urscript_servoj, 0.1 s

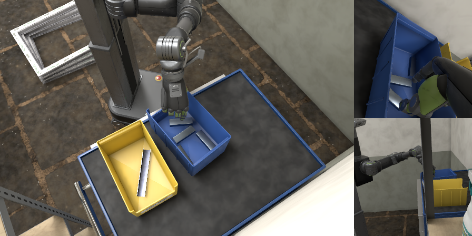R joints 88 -14 -111 108 -83 81 156, 372 -484 106, -4 10 -99, 35 -93 -11, 28, tips 16 21 113, 17 79 113, 7 50 70, -12 46 64, -26 43 58. Torso joints 783. Camera 473 -899 908, -12 43 -90, 97 24 -1
servoj([1.5437, -0.2482, -1.9315, 1.8778, -1.4412, 1.4185, 2.7314])
rq_move(170)
set_thumb([0.016, 0.021, 0.113])
set_index([0.017, 0.079, 0.113])
set_middle([0.007, 0.050, 0.070])
set_ring([-0.012, 0.046, 0.064])
set_little([-0.026, 0.043, 0.058])
set_torso([0.783])

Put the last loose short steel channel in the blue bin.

servoj([1.6245, -0.2109, -2.0303, 1.8136, -1.5296, 1.5167, 2.7377])
